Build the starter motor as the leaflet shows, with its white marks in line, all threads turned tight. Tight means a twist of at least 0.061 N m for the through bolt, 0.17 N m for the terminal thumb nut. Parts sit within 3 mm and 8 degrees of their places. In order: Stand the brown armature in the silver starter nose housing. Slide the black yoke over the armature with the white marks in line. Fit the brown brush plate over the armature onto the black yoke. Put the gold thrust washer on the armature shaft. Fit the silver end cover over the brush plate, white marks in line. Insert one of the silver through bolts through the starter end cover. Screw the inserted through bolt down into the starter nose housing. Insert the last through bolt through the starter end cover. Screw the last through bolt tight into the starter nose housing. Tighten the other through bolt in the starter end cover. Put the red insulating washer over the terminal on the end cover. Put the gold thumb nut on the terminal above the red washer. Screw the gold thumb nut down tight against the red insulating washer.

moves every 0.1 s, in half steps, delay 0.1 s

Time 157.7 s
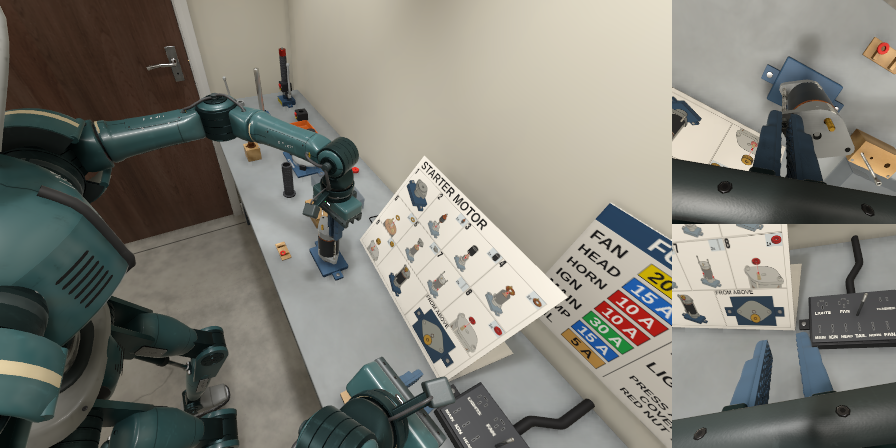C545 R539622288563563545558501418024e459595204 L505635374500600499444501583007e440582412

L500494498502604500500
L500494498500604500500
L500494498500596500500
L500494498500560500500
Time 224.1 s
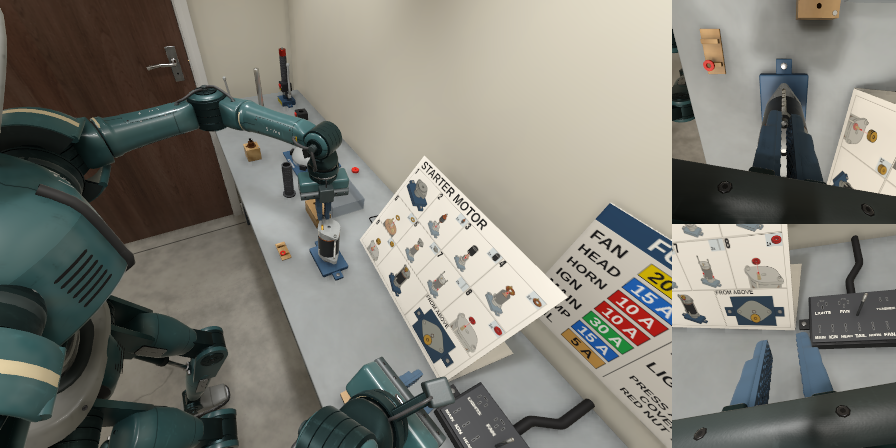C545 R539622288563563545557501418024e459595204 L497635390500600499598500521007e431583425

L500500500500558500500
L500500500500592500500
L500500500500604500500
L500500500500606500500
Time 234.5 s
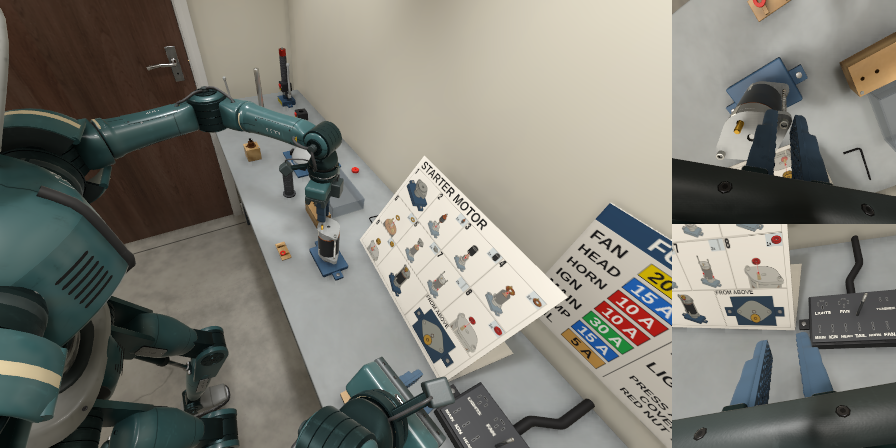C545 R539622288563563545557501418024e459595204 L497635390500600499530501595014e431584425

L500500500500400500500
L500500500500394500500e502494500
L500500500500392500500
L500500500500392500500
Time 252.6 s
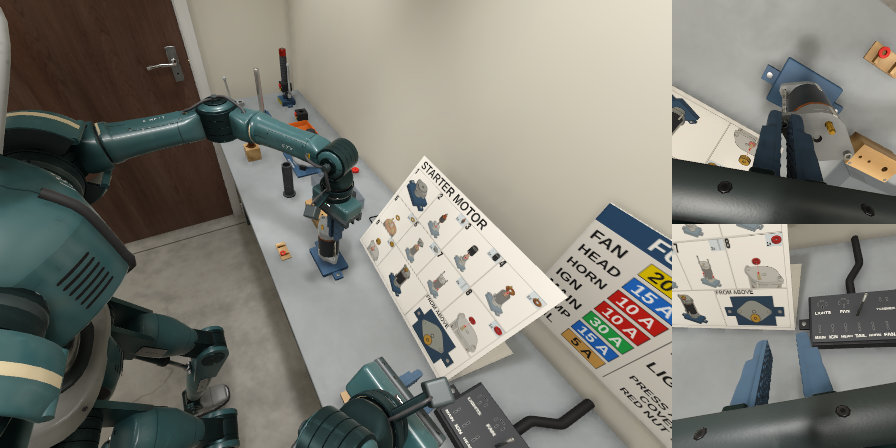C545 R539622288563563545558501418024e459596204 L505635374500600499437501578007e440583412

L500500500500552500500
L500500500500552502500
L500500500500552500500
L500500500500552500500
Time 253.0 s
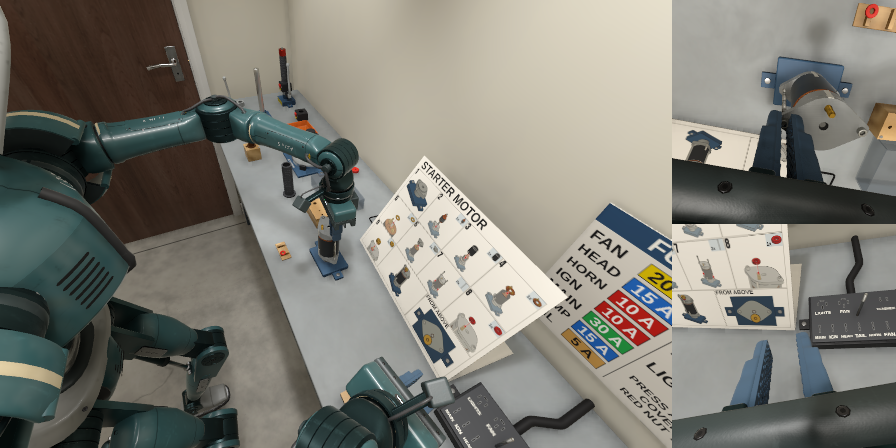C545 R539622288563563545557501418024e459596204 L505635374499600499471500596007e440583412

L500500500500552500500
L500500500500552500500
L500500500500552500500
L500500500500548500500
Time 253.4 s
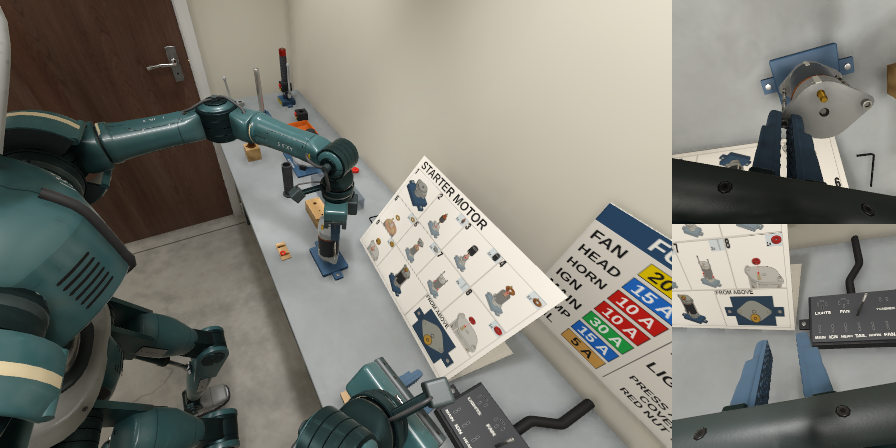C545 R539622288563563545558501418024e459596204 L505635374500600499510501599007e440583412

L500500500502530500500
hold
L500500500500502500500
hold
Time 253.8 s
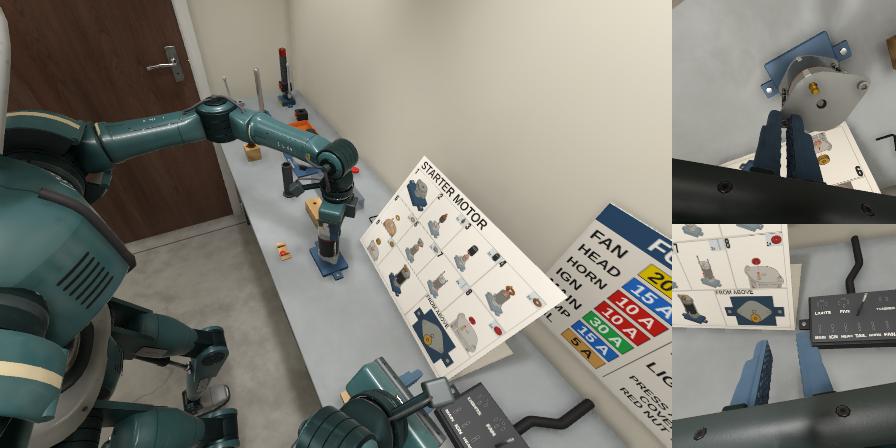C545 R539622288563563545558501418024e459596204 L505635374500600499528501596007e440583412

hold
L500500500500500500510
L500500500500500500507
hold
hold
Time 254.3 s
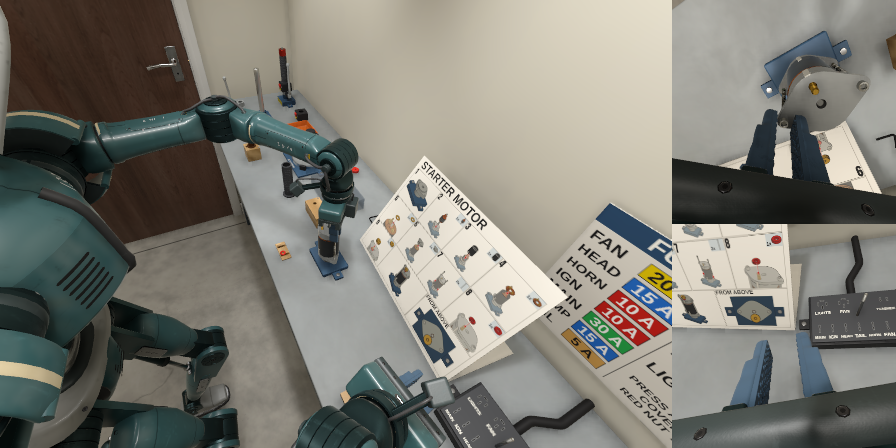C545 R539622288563563545558501418024e459596204 L505635374500600500528500596014e440583412

L500500500500494500500
L500500500500460500500
L500500500500426500500
L500500500500412500500
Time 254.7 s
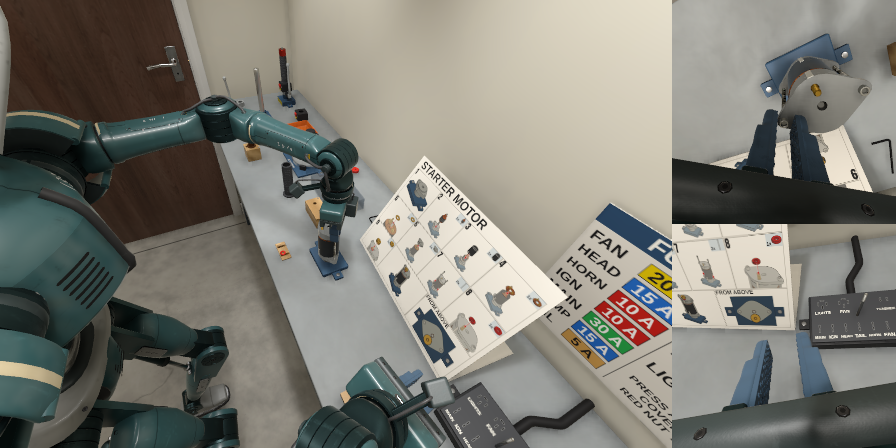C545 R539622288563563545558501418024e459596204 L505635374500600500516500599014e440583412

L500500500498408500500
L500500500498406500500
L500500500500408500500
L500500500500408500500
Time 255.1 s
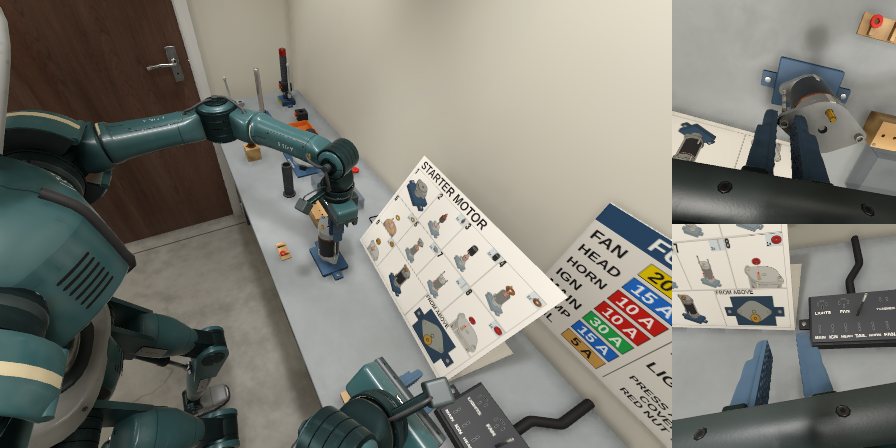C545 R539622288563563545558501418024e459596204 L505635374500600499450500587014e440583412

L500500500500408500500
L500500500500408500500
L500500500500408500500
L500500500500408498500
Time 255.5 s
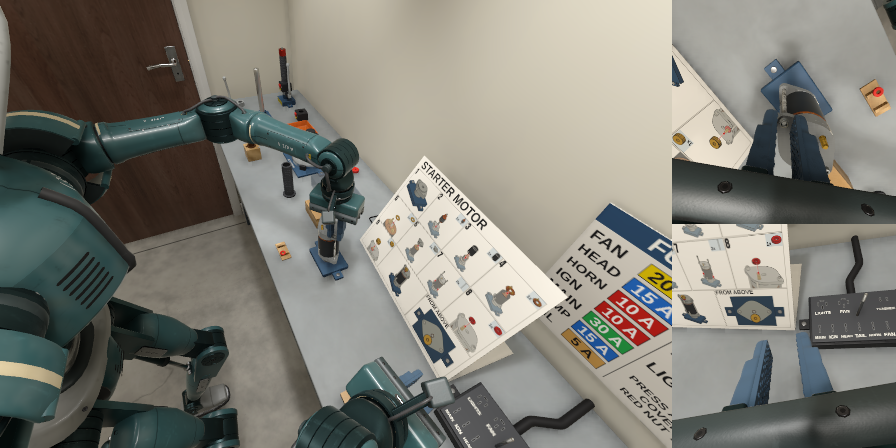C545 R539622288563563545558501418024e459596204 L505635374499600499406500534014e440583412

L498500500500414498500
L498500500500446500500e497490503
L500500500500480500500
hold
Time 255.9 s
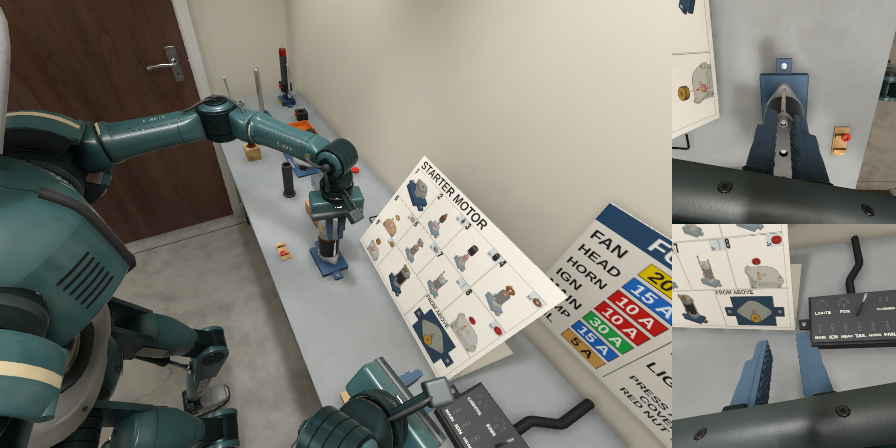C545 R539621288563563545558501418024e459595204 L504635374500600500403500478014e440582412

hold
L500500500500502500486
hold
hold
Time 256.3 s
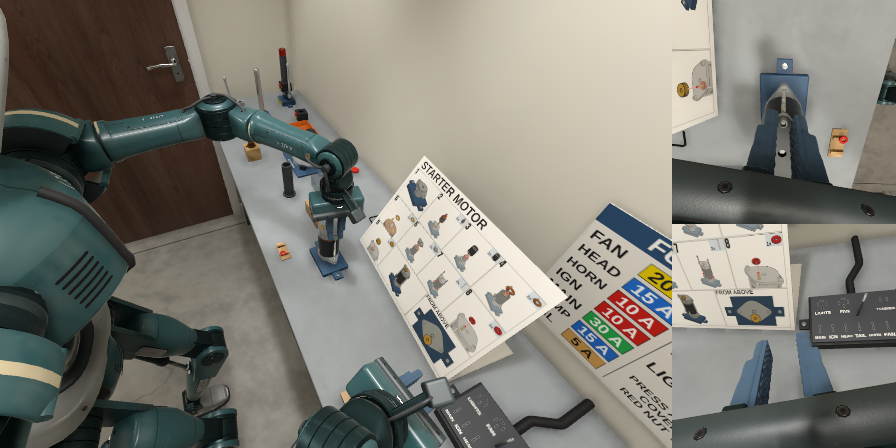C545 R539622288563563545557501418024e459595204 L504635374500600500403500476009e440582412

L500500500
L500500500500504500500
L500500500500522500500
L500500500500540500500
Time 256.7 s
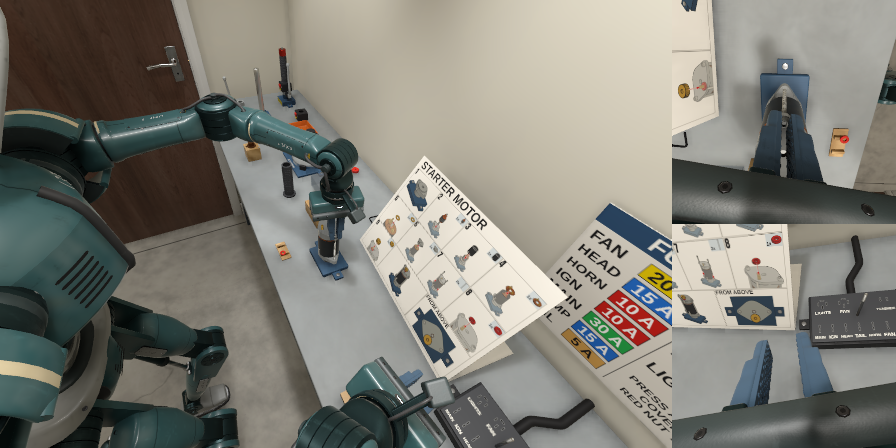C545 R539622288563563545557501418024e459595204 L505635374500600500403500478007e440582412

L500500500500550500500
L500500500500552500500
L500500500500554502500
L500500500500554502500
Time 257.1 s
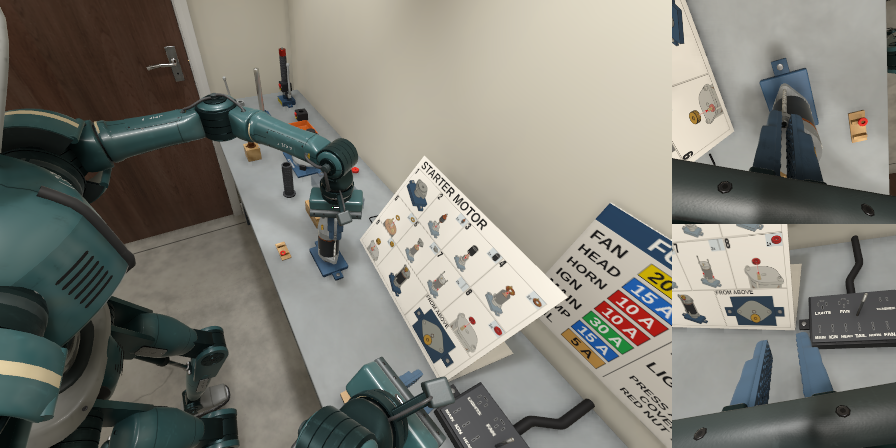C545 R539622288563563545557501418024e459595204 L505635374500600499401500512007e440582412

L500500500500552500500
L500500500500552500500
L500500500500554500500
L500500500500554500500
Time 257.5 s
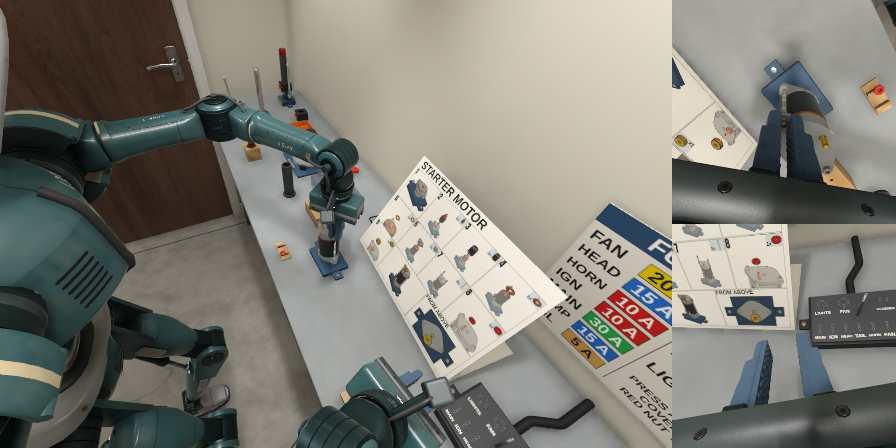C545 R539622288563563545557501418024e459595204 L505635374500600499413500549007e440582412

L500500500500552500500
L500500500500552500500
L500500500500552500500
L500500500500548500500
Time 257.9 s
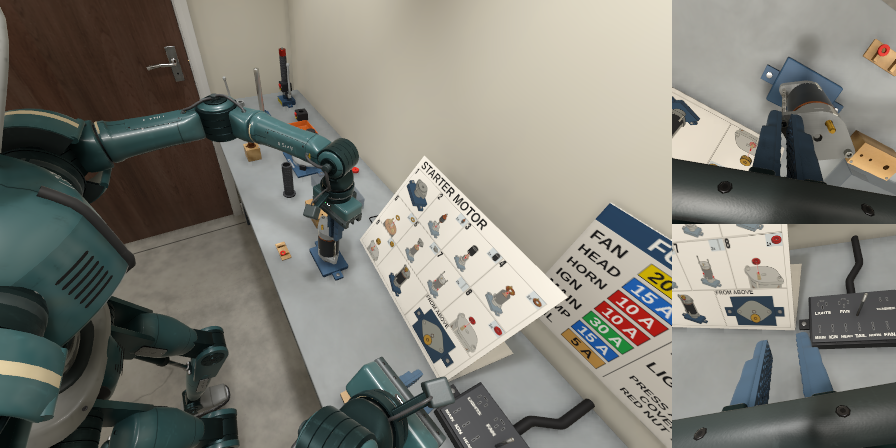C545 R539622288563563545557501418024e459595204 L505635374500600499439500579007e440582412

L500500500500530500500
hold
hold
L500500500500502500510
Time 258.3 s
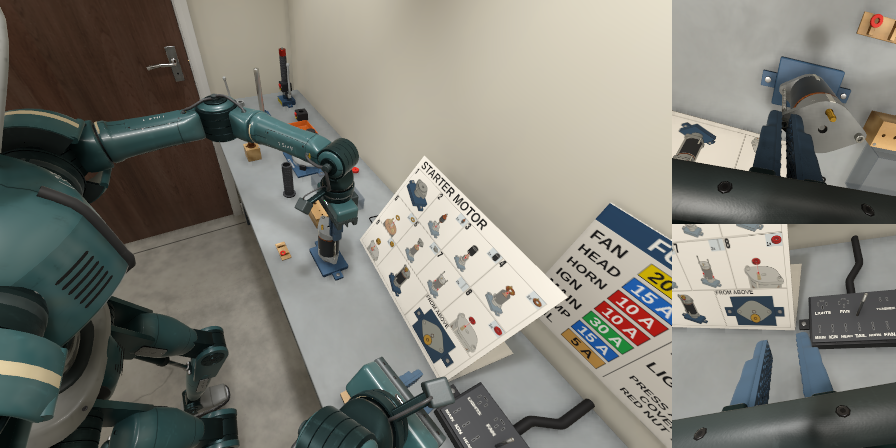C545 R539622288563563545557501418024e459595204 L505635374500600499458501591007e440582412

L500500500500502500507
hold
hold
hold
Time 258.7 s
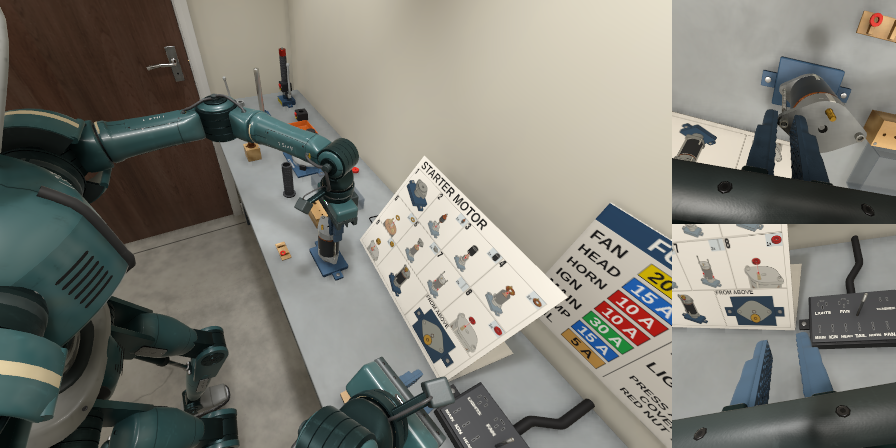C545 R539622288563563545558501418024e459595204 L505635374500600499459501591014e440582412

hold
L500474500500500500512
L498450499500496500500
L484454494492480500500
L466474488479462499500
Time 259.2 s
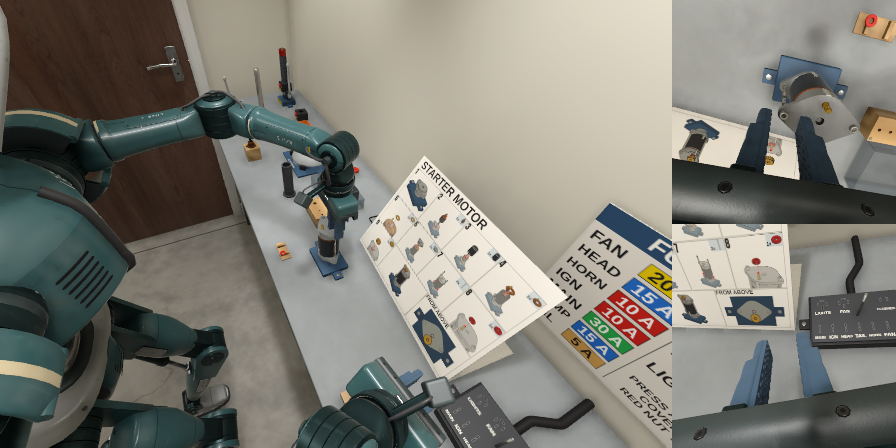C545 R539622288563563545558501418024e459595204 L504630374500600499458501591026e440580412

L456492490471446499500
L450506496467436500500
L449518501465432501500
L452524504463430501500
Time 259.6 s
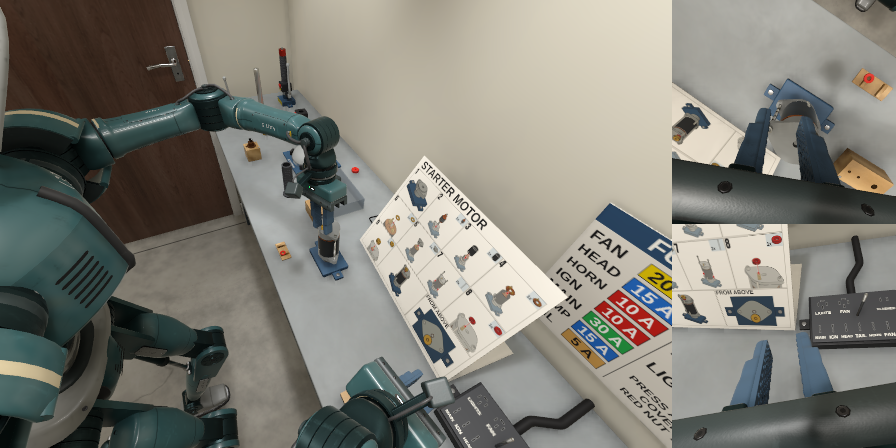C545 R539622288563563545558501418024e459595204 L496627372504598481428516567026e431582424

L453530510463430501500
L454536514463432501500
L456540515463432499500
L457542517465432501500
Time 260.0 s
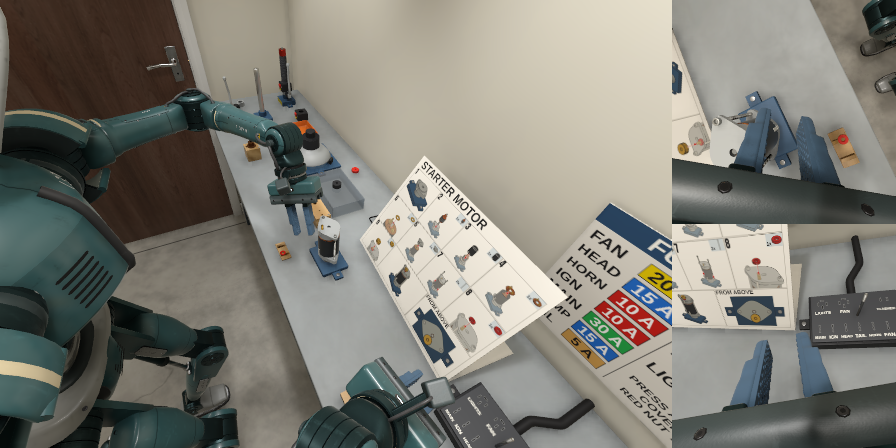C545 R539622288563563545558501418024e459595204 L485633374520590461405528516026e413591439

L458542521465432501500
L458544523463430501500
L457546525463430501500
L457548527465432501500
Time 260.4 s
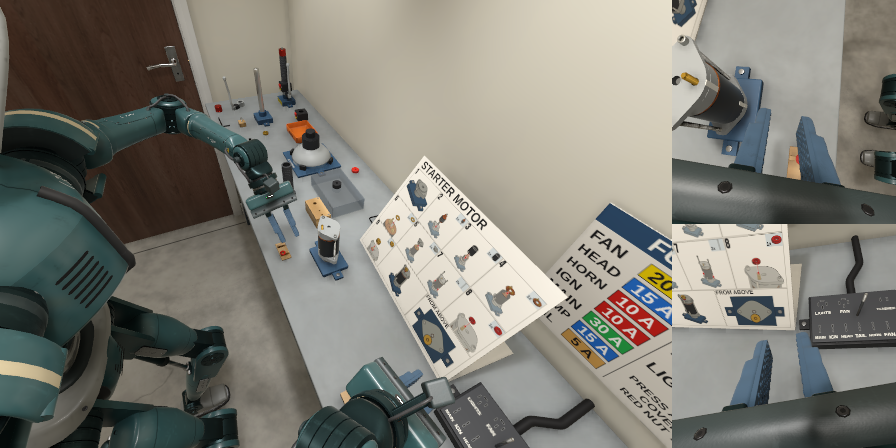C545 R539622288563563545558501418024e459595204 L476643379543578455412524459026e391598447

L459550527465434501500
L461548526467438500500
L467540523473448501500
L475530517480462501500e462512495
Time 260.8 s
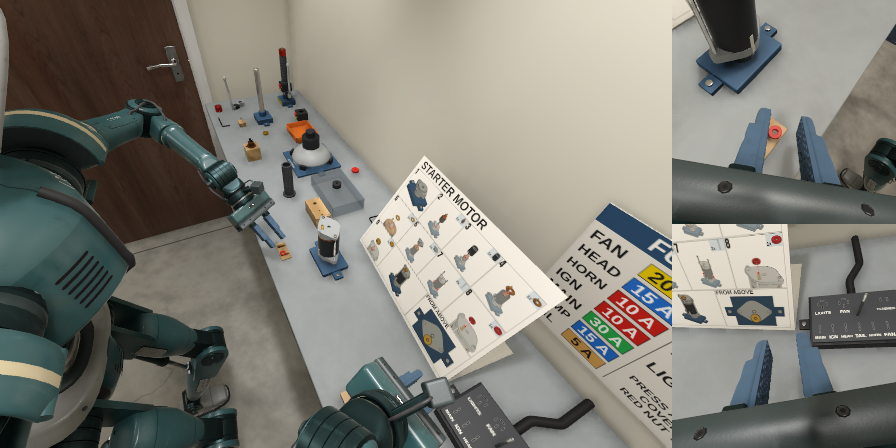C545 R539622288563563545558501418024e459595204 L468654385564567463444508418026e373603448

L488516509490478501500e483504498
hold
hold
hold
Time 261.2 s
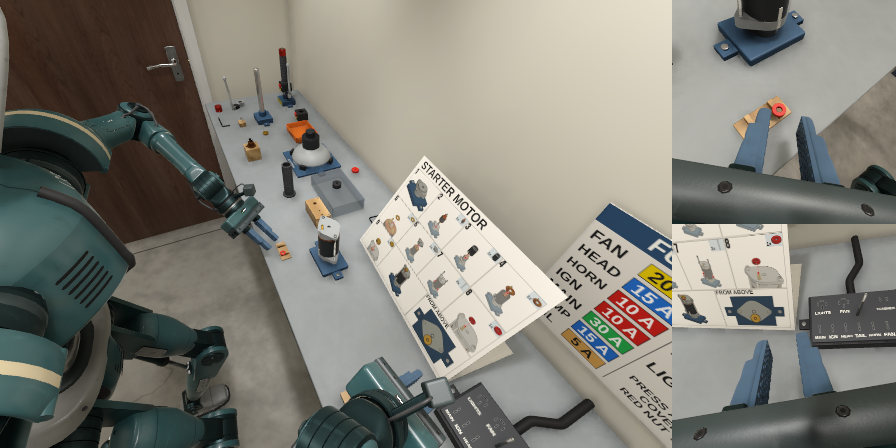C545 R539622288563563545557501418024e459595204 L464658387570564470461500408026e367604448

hold
L519516495
L537530491
L536530489
L527522491
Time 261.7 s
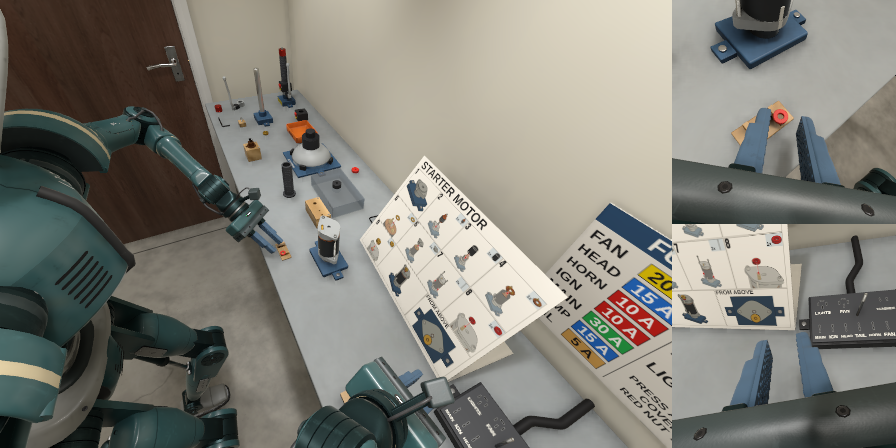C545 R539622288563563545557501418024e459595204 L468661386570564470460500408026e371608447

L513512495
hold
L500500500
hold
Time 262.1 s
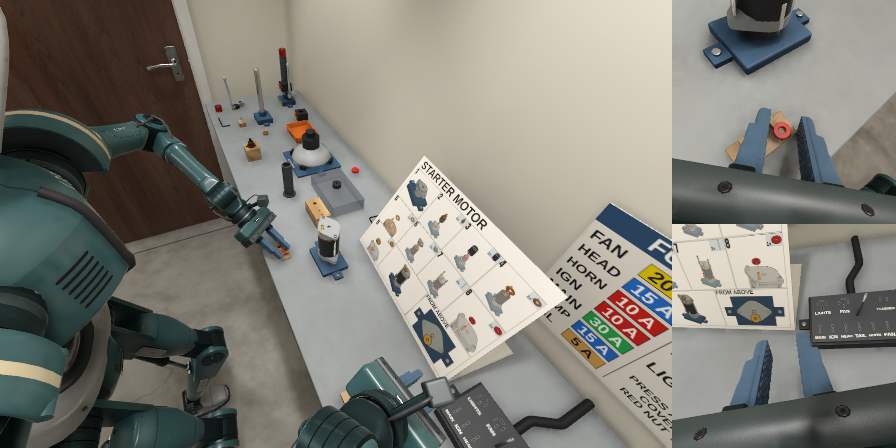C545 R539622288563563545558501418024e459595204 L472664385570564470461500408026e375611445

L500500500500500500497
hold
L500500500500500500497
L500500500500500500497
L500500500500500500497
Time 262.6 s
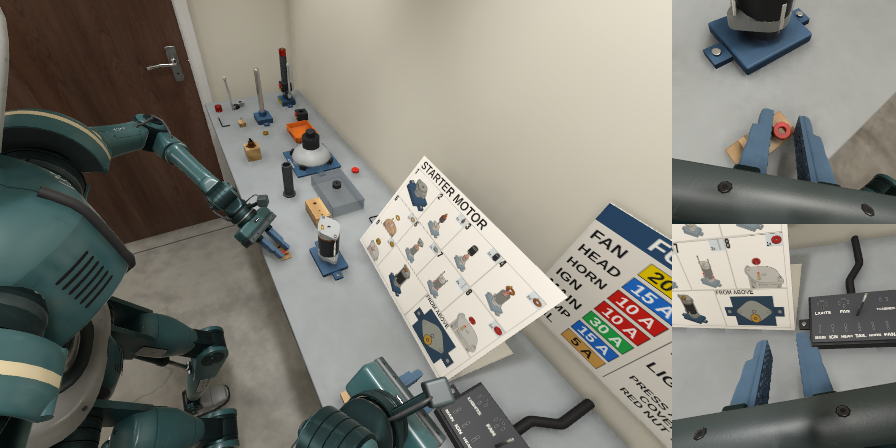C545 R539622288563563545558501418024e459595204 L472664385570564470461500408020e375611445

L500500500500500500497
L500500500500500500497
L500500500500500500497
L500500500500500500497
L500500500500500500497
L500498500500500500497
L500488500500500500497
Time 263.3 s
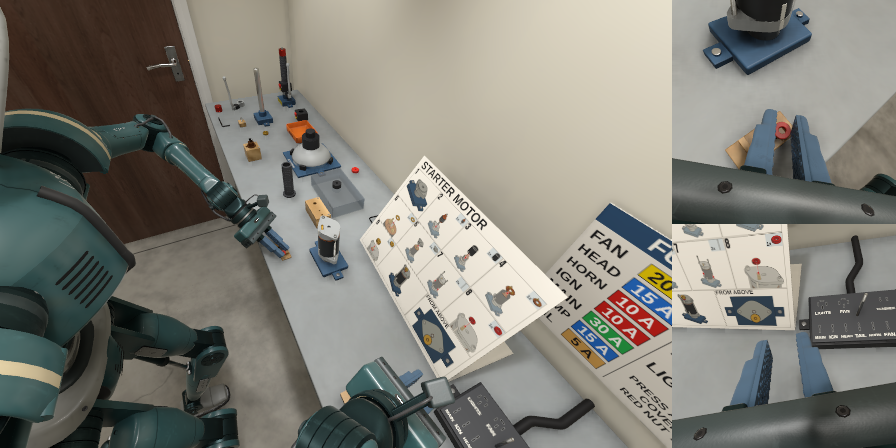C545 R539622288563563545557501418024e459595204 L472664385570564470461500408016e375611445

L502476500500500500497
L514464499500498500500
L528452497500496500500
L536442495500494500500
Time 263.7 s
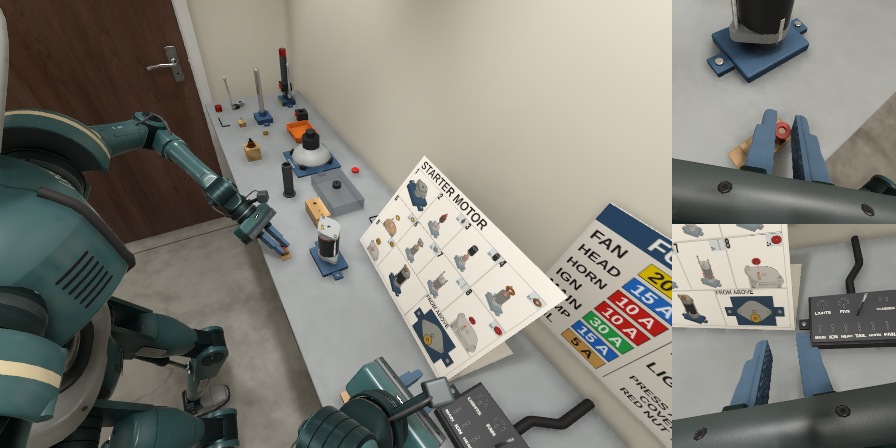C545 R539622288563563545557501418024e459595204 L473659385570564470461500408016e376610446

L542432496500494500500e540484502
L545428497500494500500
L545428497500492500500
L544430495500492500500
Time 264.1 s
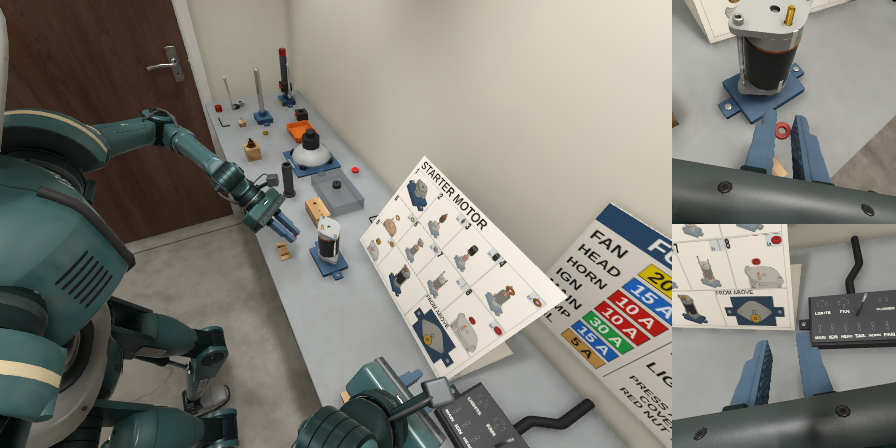C545 R539621288563563545557501418024e459595204 L482645384572564473465500406016e384607446

L542432496500494500500
L536442495500496500500
L526458498500496500500
L514478499
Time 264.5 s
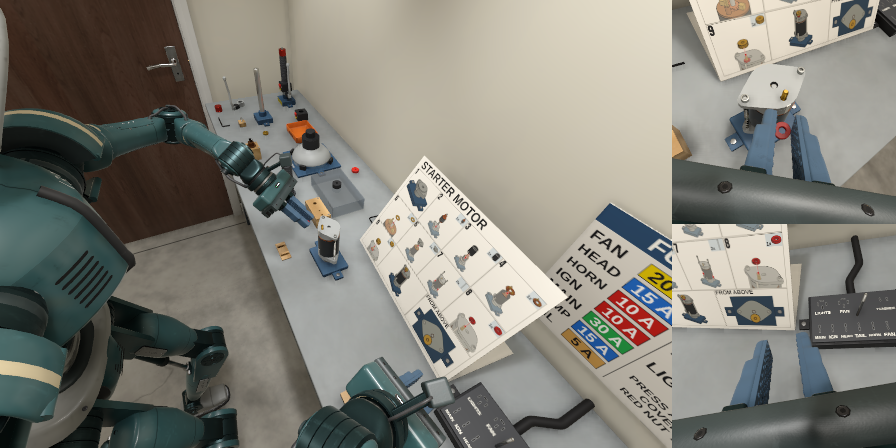C545 R539622288563563545557501418024e459595204 L490631383572565476469500405016e394604445

hold
hold
L500500500
L504500499
L517502496
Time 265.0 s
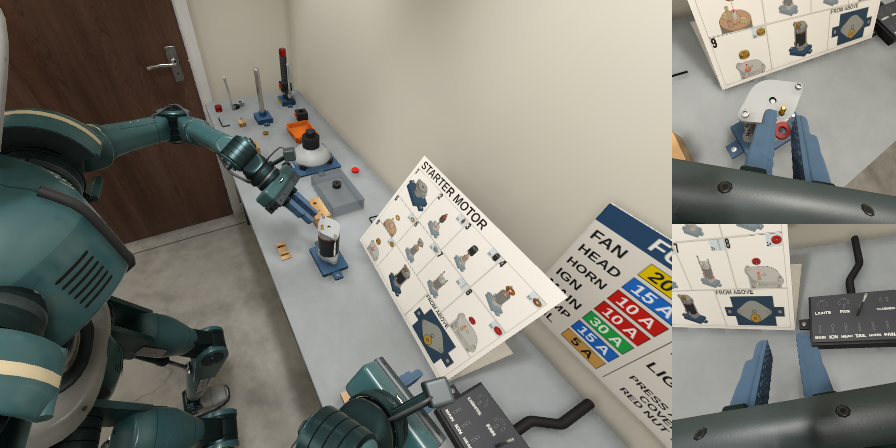C545 R539622288563563545558501418024e459595204 L492628382573565477470500405016e396604444

L533504492e529500491
L532508490
L523508494501500498500
L512506497
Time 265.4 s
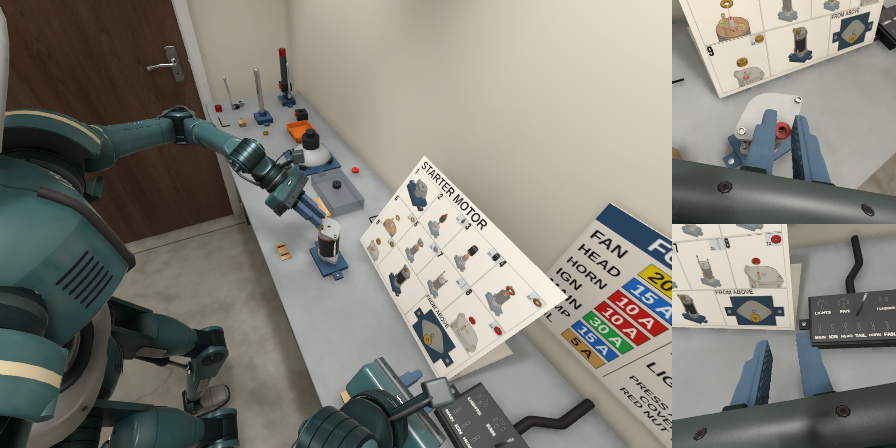C545 R539622288563563545557501418024e459595204 L497629381573565477470499405016e401604442

L504502499500500500500
hold
hold
hold
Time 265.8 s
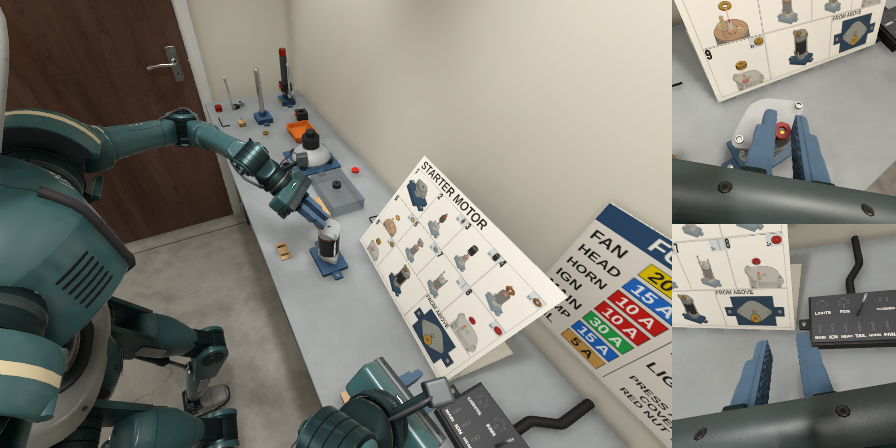C545 R539622288563563545558501418024e459595204 L499629380573564477470500405016e402605442

hold
L500500498
L500504498
L500508498
L500510500
L500508500
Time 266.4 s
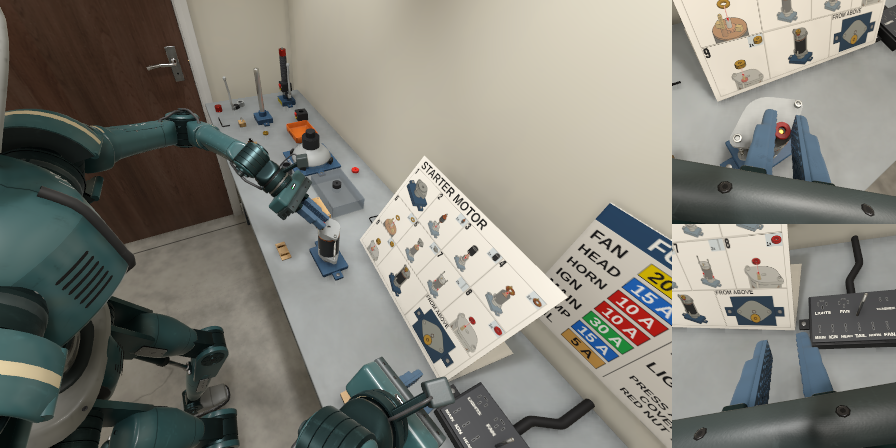C545 R539622288563563545557501418024e459595204 L499630380573564477470500405016e402605441

L498508500
L498510500
L500510500
L500510500
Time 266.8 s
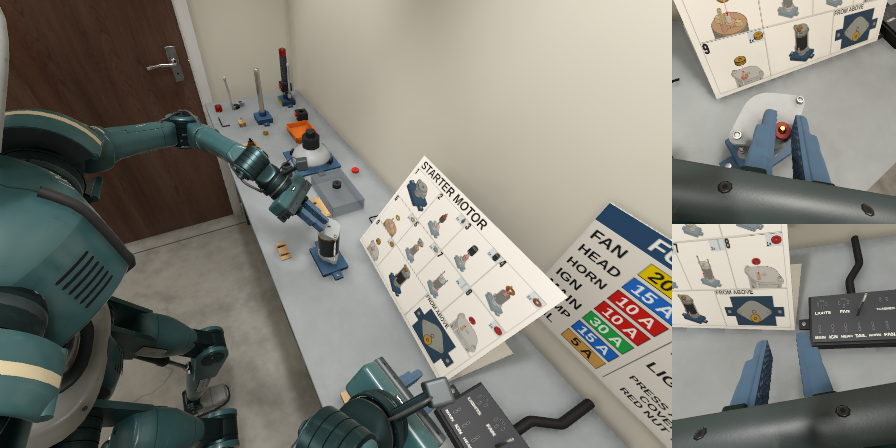C545 R539622288563563545558501418024e459595204 L499632380573564477470500405016e402606441

hold
hold
hold
L500500500500500500507
hold
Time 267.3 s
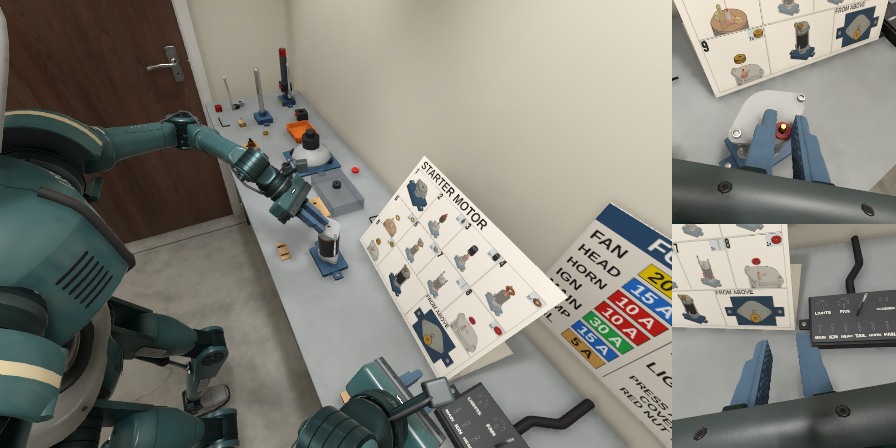C545 R539622288563563545557501418024e459595204 L499633380573564477470500405016e402607441

hold
hold
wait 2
L485482506
L468466514
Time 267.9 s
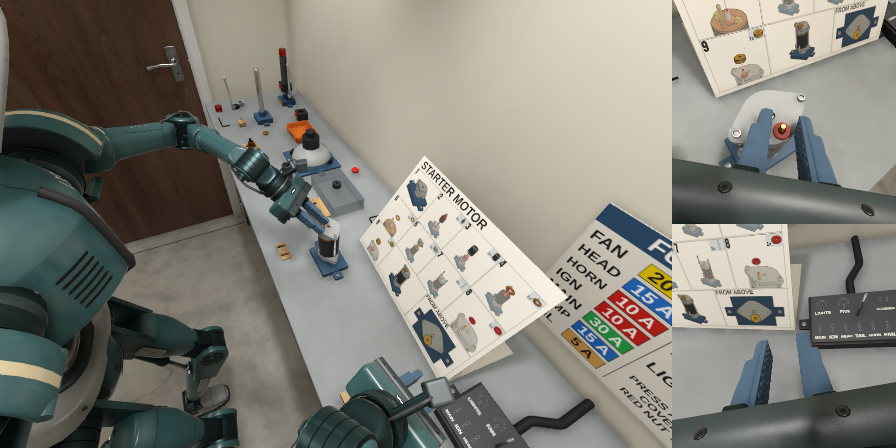C545 R539622288563563545557501418024e459595204 L498633380573564477470500405023e402607441

L464474530500502498500
L468494545499506496500
L466502562497508495500
L460502572497510495500
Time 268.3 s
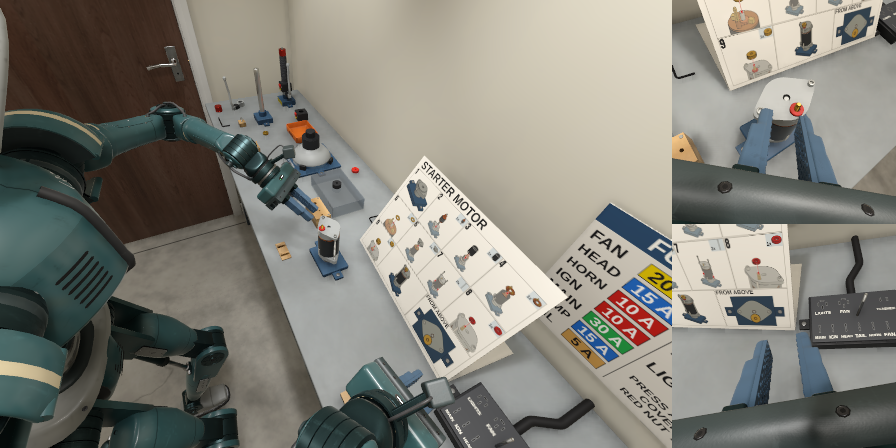C545 R539622288563563545558501418024e459595204 L491629388574563475467500405023e392603446

L457504577497512495500
L459504574498510492500
L466502562499508494500
L476502545499506496500
